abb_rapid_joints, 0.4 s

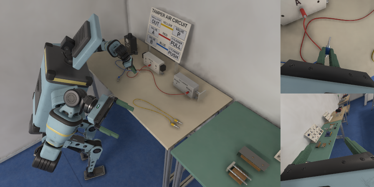R joints 118 117 -28 122 -112 87 53, 271 -629 456, 69 -67 -26, -72 -67 -20, 110. L joints 106 34 -69 112 -116 90 50, 547 106 74, 39 -16 -91, -36 -93 0, 14. Torso joints 362. Base. Camera 191 -1105 1065, 22 68 -70, 94 -35 -4
T_ROB_R: MoveAbsJ [117.6,116.7,-28.2,122.4,-111.6,87.0,52.6], vmax, fine, tool0;
T_ROB_R: g_MoveTo 110.0;
T_ROB_L: MoveAbsJ [105.9,34.2,-69.2,111.6,-116.4,90.1,50.3], vmax, fine, tool0;
T_ROB_L: g_MoveTo 13.6;
Set_torso [362.0];
Set_base [0.0,0.0,0.0];

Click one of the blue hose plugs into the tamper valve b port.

T_ROB_R: MoveAbsJ [117.5,116.7,-28.1,122.3,-111.6,87.0,52.5], vmax, fine, tool0;
T_ROB_L: MoveAbsJ [108.5,26.3,-71.8,102.4,-121.6,95.2,65.2], vmax, fine, tool0;
T_ROB_L: g_MoveTo 0.0;
